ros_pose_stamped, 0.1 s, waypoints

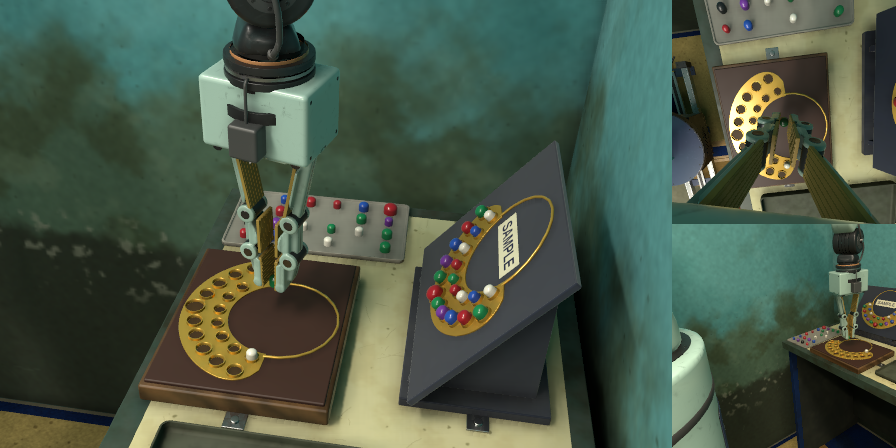R 768 259 85, 1 1 -100, 97 -26 0, 13. Camera 933 -467 639, -11 83 -55, 99 15 3
pose: {position: {x: 0.7675, y: 0.2587, z: 0.0848}, orientation: {x: -0.793, y: -0.610, z: -0.006, w: 0.002}}
gripper: {position: 0.0132}

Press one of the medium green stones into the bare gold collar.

pose: {position: {x: 0.7638, y: 0.2012, z: 0.0841}, orientation: {x: -0.794, y: -0.608, z: 0.000, w: 0.001}}
gripper: {position: 0.0005}
